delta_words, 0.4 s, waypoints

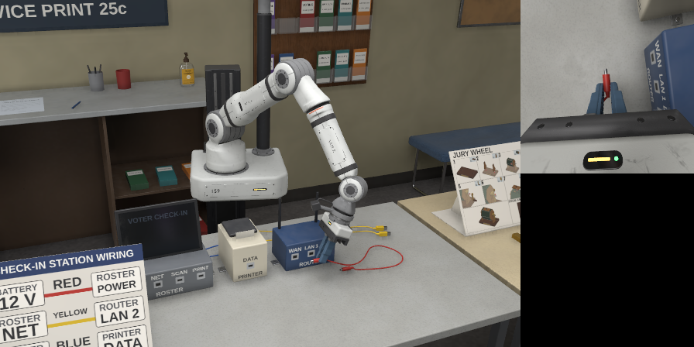R 185 826 1297, -36 92 -14, -27 4 96, 11. Base. Camera 920, 0 40 92, 100 -1 0

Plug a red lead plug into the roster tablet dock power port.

R left 109 up 11 near 81 tipnear 4 cw 28 close 11 B500500500
